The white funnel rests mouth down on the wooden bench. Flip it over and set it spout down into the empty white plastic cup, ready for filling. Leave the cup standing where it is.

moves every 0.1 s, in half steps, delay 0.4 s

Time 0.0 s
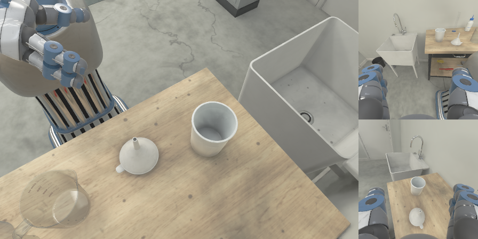C561 R462573325591541510515488402115t500428616i515570617m485570617e418496374 L455586501565541435428505431115t500572616i515429617m485429617e374511504

hold
R498504498500502498500t500505500i500494500m500494500
R496512496500504496500t500511500i500488500m500488500
R497530492503506492500t500511500i500489500m500489500
R496550485506508487500t500510499i500490499m500490499
R494570481508510483500t500510499i500490499m500490499
R494586479508512483500t500511500i500489500m500489500
R496594479508512483500t500511500i500488500m500488500
R498598482506510485500t500512500i500488500m500488500e564618362
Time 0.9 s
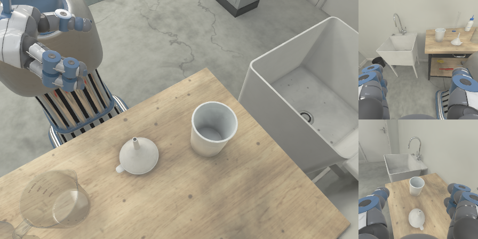C561 R461577323593536507512489401098t500439617i515559618m485559618e421497369 L455586501565541435428505431115t500572616i515429617m485429617e374511504

R500600484506510487500t500511500i500489500m500489500e521614382
R500598486505510489500t500503500i500498500m500498500e489604400
R503594488503508490500t500511498i500491499m500491499e485600418
R505592491503506492500t500504500i500496500m500496500e494604433
R507594491503504494500t500508499i500493499m500493499e488600444
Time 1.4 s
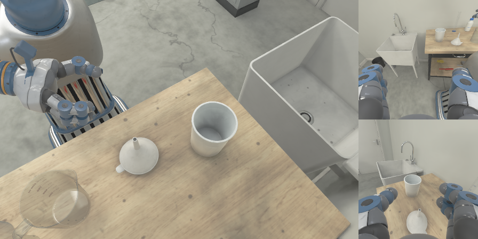C561 R461602318598521499501495400068t500454616i515544618m485544618e442519333 L455586501564541435428505431115t500572616i515429617m485429617e374511504

R509594491503504494500t500514496i500487497m500487497e479594453
R507584493503504494500t500499500i500501500m500501500
R505572494502504496500
R506556497
R506536499502502500500
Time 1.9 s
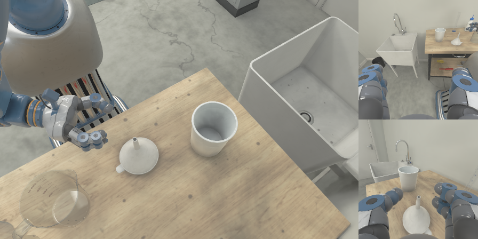C561 R462628315599513494494498400050t500463615i515536617m485536617e439548311 L455586501564541435428505431115t500572616i515429617m485429617e374510504

R502518498
hold
R500500500500500500500
R500500500
hold
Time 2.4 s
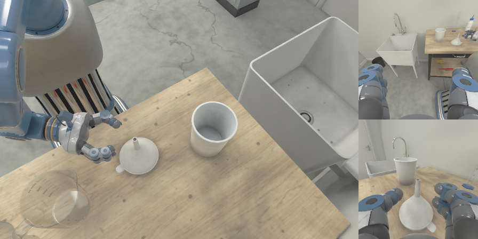C561 R464644314599510492492500400053t500462616i515537617m485537617e437567305 L455586501564541435428505431115t500572616i515429617m485429617e374510504

R502502498t500505500i500495500m500495500
R508504499
R518510500
R527514497t500505500i500495500m500495500
R533518496t500504500i500495500m500495500
R539518496t500504500
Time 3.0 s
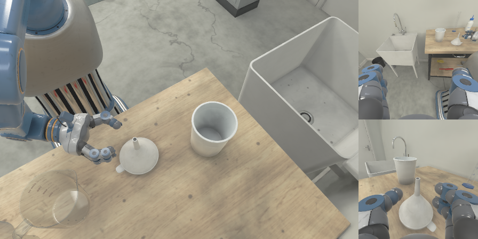C561 R464644314599510492492500400052t500462616i515537617m485537617e437568305 L455586501565541435428505431115t500572616i515429617m485429617e374510504

R536516498t500504500i500495500m500495500
R530510497t500504500i500495500m500495500
R522506499t500504500i500495500m500495500
R512502499t500504500i500495500m500495500
R506502499t500504500i500495500m500495500
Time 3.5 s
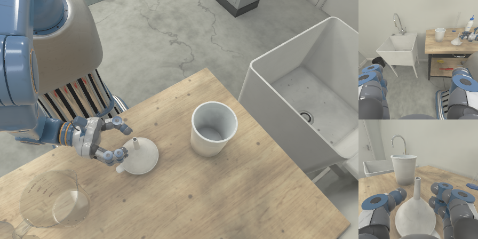C561 R472648313599510492492500400038t500469616i515530617m485530617e441570306 L455586501565541435428506431115t500572616i515429617m485429617e374510504

Rt500504500i500495500m500495500
R500500500t500504500i500495500m500495500
Rt500504500i500495500m500495500
Rt500504500i500495500m500495500
Rt500505500i500495500m500495500
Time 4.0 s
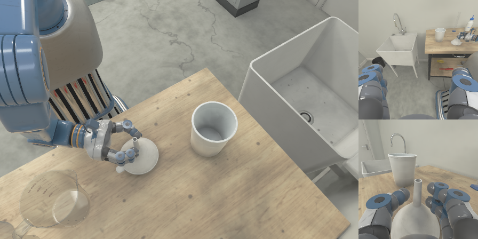C561 R477650312599510492492500400027t500474616i515524617m485524617e444571306 L455586501565541435428506431115t500572616i515429617m485429617e374510504

Rt500505500i500494500m500494500
Rt500499500i500493502m500499500
R500494500t500501499i500496500m500497498
R500488500t500505497i500497496m500495497
R500482500t500508496i500496495m500494497
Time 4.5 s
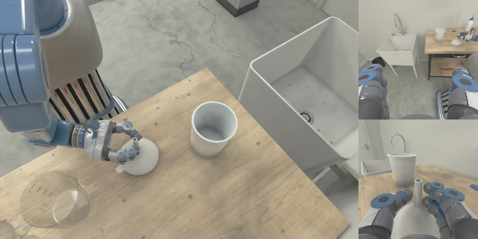C561 R477650312599510492492500400015t500480616i515517618m485518618e444571306 L455586501565541435428505431115t500572616i515429617m485429617e374510504

R498482500t500508496
R498486500i500495497m500494497
hold
R500498500i500494497
hold
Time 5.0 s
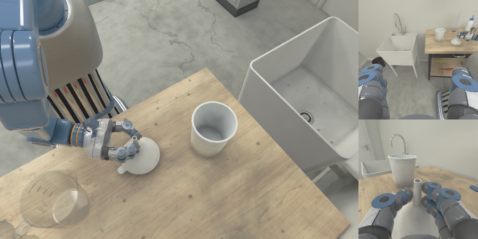C561 R477648312599510492492500400013t500480616i515515618m485516618e444568307 L455586501565541435428506431115t500572616i515429617m485429617e374510504

hold
R500498498
R501496494504502502500
R503492488509506509500
R504488482515508514500
R507484477518510518500
R507482473522514523500
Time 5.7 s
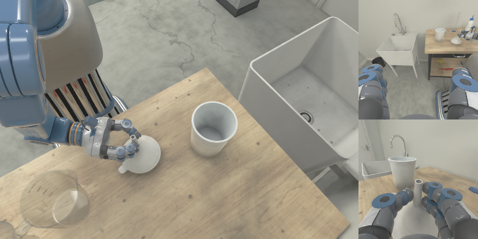C561 R477646312599510492492501400012t500481615i515515618m485516618e444567307 L455586501565541435428505431115t500572616i515429617m485429617e374510504

R509480471526514523500
R510482469526514523500
R509484471525514525500
R507488473523514525500
R507492475523514525500
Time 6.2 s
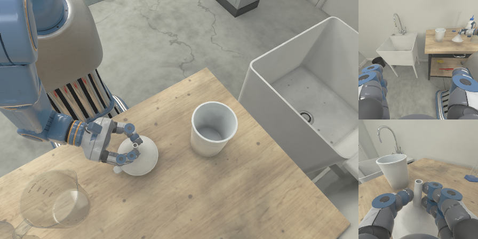C561 R478642306595528485481515403012t500481615i515515618m485516618e446554311 L455586501565541435428506431115t500572616i515429617m485429617e374510504

R509496475525514525500
R509498477526514523500
R506498479524514523500
R508500479523514525500
R508502481525514525500
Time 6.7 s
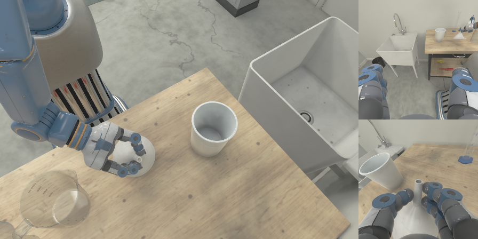C561 R481639299584552483463530412012t500481615i515515618m485516618e448537320 L455586501565541435428506431115t500572616i515429617m485429617e374510504

R508506483525514525500
R508508483525514525500
R508510485526514523500
R508512487524514523500
R508514487523514525500
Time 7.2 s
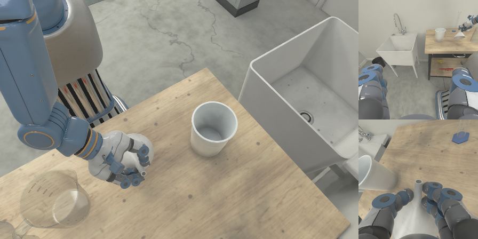C561 R483639293568573488445539427012t500481615i515515618m485516618e449528327 L455586501565541435428505431115t500572616i515429617m485429617e374510504

R508514487525516525500
R507516491525516525500
R507518493526514523500
R507518495526514523500
R505520494525516525500
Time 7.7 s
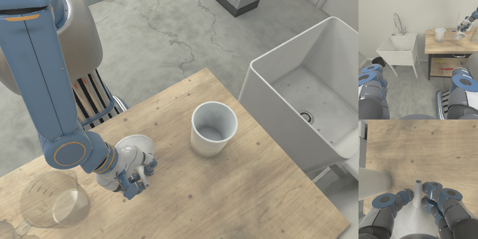C561 R485642289548587499427539444012t500481615i515515618m485516618e452528329 L455586501565541435428506431115t500572616i515429617m485429617e374510504

R506522497523516525500
R506524497523514525500
R506524499526514523500
R506524499526514523500
R506526501526514523500
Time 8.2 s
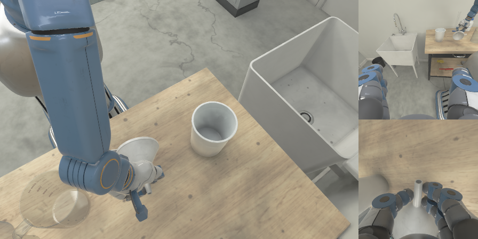C561 R487648287529595515412532464012t500481615i515515618m485516618e462537329 L455586501565541435428506431115t500572616i515429617m485429617e374510504

R506528503524514523500
R506528505524514523500
R506528505524514523500
R504530502520512520500
R502534502517510514500
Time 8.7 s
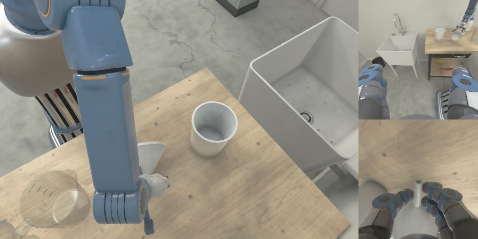C561 R489654287510593535403518482012t500481615i515515618m485516618e469552326 L455586501565541435428506431115t500572616i515429617m485429617e374510504

R502532502511506509500
R500526500506504505500
R500518500
R500510500
R500506500
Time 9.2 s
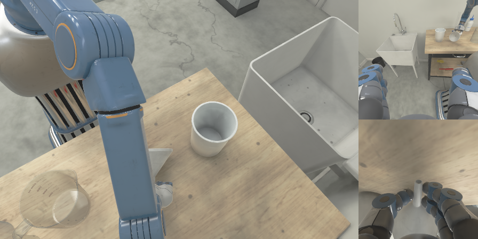C561 R490663288499586551400502495012t500481615i515515618m485516618e470572322 L455586501565541435428505431115t500572616i515429617m485429617e374510504

R500502500
hold
hold
Rt500504499i500496498m500495498
R500500498t500501499i500499499m500499499
Rt500499500i500501500m500501500
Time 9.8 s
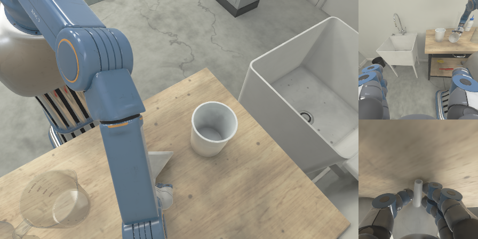C561 R490667288498585552400501496012t500481615i515515617m485516618e469578321 L455586501565541435428506431115t500572616i515429617m485429617e374510504

Rt500499500i500501500m500502500
R500492498498500500500t500498500i500502500m500502500
R500480498494500499500t500498500i500503500m500503500
R500464498486500500500t500493500i500509500m500507500
R498450498480500500500t500488500i500513500m500512500
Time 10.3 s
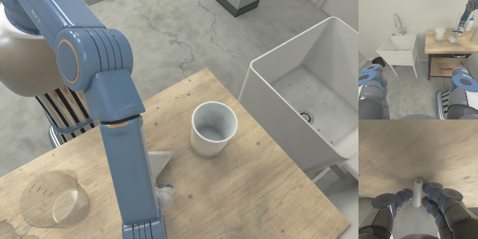C561 R491667287498585552400501496014t500480616i515516617m485517618e469579320 L455586501565541435428505431115t500572616i515429617m485429617e374510504

R500442502474500499500t500484500i500517500m500516500
R499440508468500498500t500482500i500519500m500519500
R500442516466500500500t500481500i500520500m500520500
R499448524466500500500t500480500i500521500m500520500
R499454528466500500500t500480500i500521500m500520500
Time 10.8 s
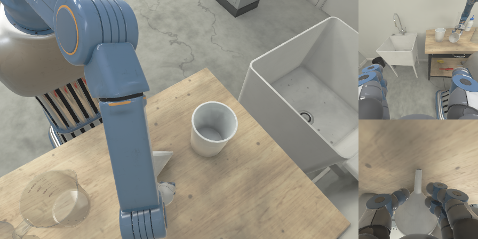C561 R491658287499591542400501496031t500471616i515525617m485525618e472567324 L455586501565541435428506431115t500572616i515429617m485429617e374510504

R499456530464500500500t500481499i500521499m500520499
R498462534464500500500t500481499i500520499m500519499
R498470536464500500500t500488500i500515499m500516499
R498480538464500500500
R499488542464500500500t500498499
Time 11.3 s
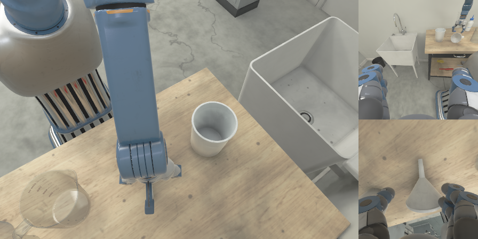C561 R490644293500599510400500496086t500444617i515553618m485552619e475540340 L455586501565541435428506431115t500572616i515429617m485429617e374510504

R499496544464500500500
R499500546464500500500
R499502546464500498500t500499500
R499502546464500498500
R499504542464500500500
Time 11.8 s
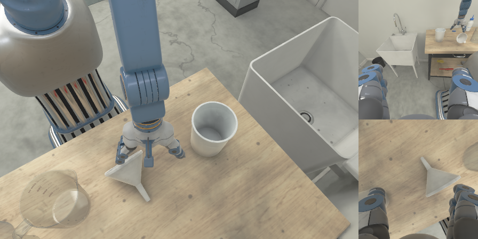C561 R490638304501597476400500496115t500429616i515571617m485571617e473524358 L455586501565541435428506431115t500572616i515429617m485429617e374510504

R500506538464500500500
R498514532464500500500
R497522524464502500500
R498528516464502498500e533610616
R501532512464500498500e521628617
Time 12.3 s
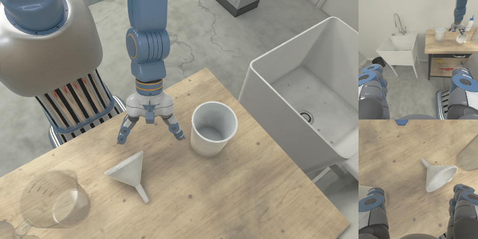C561 R490638316502584445400500496115t500428616i515571617m485571617e481526383 L455586501565541435428506431115t500572616i515429617m485429617e374510504

R499534512464500500500e503644619
R497532512466500500500e476666624
R497528508470500499500e455664612 Le500502500
R497522506476500499500
R500518504482500500500
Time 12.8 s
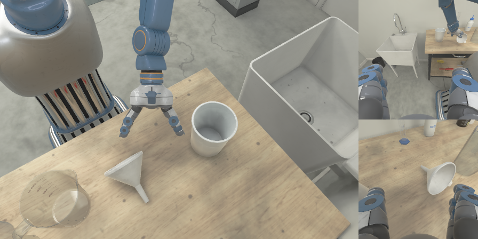C561 R490645321503560420400500497115t500428616i515571617m485571617e490551414 L455586501565541435428506431115t500572616i515429617m485429617e374510504

R500512504488500501500
R500508502494500501500
hold
hold
hold
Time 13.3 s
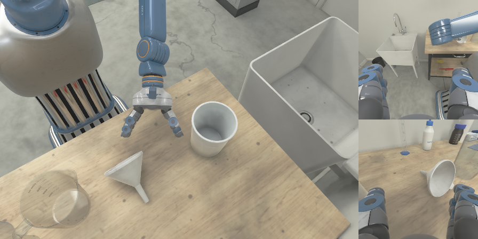C561 R490652324503540409400500497115t500428616i515571617m485571617e476595441 L455586501565541435428505431115t500572616i515429617m485429617e374511504

hold
hold
R489502493500494500500
R479502488498488500500e591376440
R472498483496482500500e591386410
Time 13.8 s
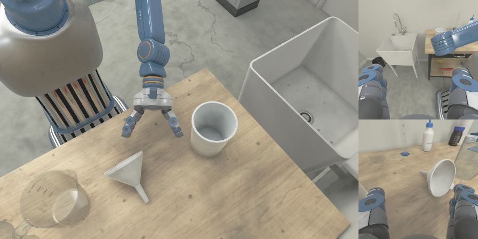C561 R490652324502539408400500497115t500428616i515571617m485571617e470604444 L455586501565541435428505431115t500572616i515429617m485429617e374511504

R464502478498472500500e571436407
R459506475502466500500
R455508475502464500500e539526418 L498498500
R451510474502464498500e532554413
R451508472500464498500e522574408
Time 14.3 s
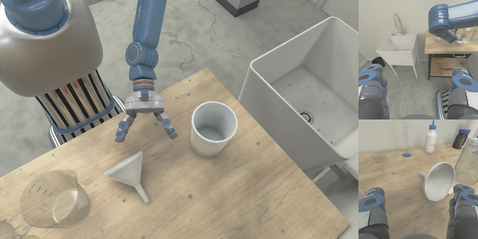C561 R485653321512537408401499487115t500428616i515571617m485571617e485585432 L455586501564541435428505431115t500572616i515429617m485429617e374511504

R453506471500466500500e513580405
R455506475500468500500e502582408
R464504480500476500500e494566425
R477502487500484500500e494542449
R491500493e495520473
